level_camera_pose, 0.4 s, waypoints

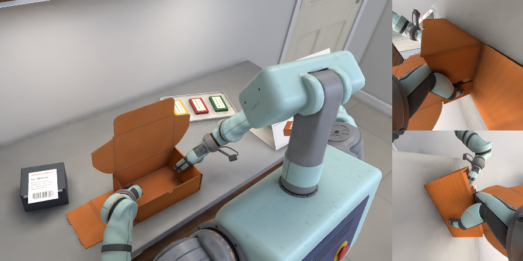R 47 838 814, -40 90 17, -73 -19 -66, 22, tips 13 28 105, 18 63 105, 4 62 105. L -135 838 687, -54 65 54, -71 0 -71, 0, tips 7 -30 104, 18 -38 104, 3 -40 104. Base. Camera 1669, 7 63 77, 99 -10 0
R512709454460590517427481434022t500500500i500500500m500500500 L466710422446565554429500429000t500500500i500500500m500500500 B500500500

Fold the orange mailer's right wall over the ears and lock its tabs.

R512710454460590517427481434000t504533482i499476494m500486496 L466710422446565554430500429001t507467482i498516490m502514490
